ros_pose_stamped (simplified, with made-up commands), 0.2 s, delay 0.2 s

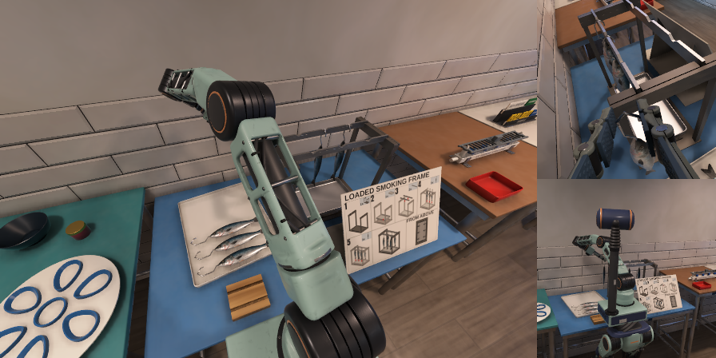R 599 -65 376, -17 -81 -56, -98 20 1, 29. Base. Head -19 44. Camera -2 108 743, 68 -24 -69, -33 -94 0
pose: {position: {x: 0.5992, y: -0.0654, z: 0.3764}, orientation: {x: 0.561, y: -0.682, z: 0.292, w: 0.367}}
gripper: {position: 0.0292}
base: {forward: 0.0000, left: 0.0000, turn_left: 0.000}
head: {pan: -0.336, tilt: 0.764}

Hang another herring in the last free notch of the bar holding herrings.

pose: {position: {x: 0.6556, y: -0.1274, z: 0.3906}, orientation: {x: 0.611, y: -0.638, z: 0.322, w: 0.342}}
gripper: {position: 0.0256}
base: {forward: -0.0001, left: 0.0000, turn_left: 0.000}
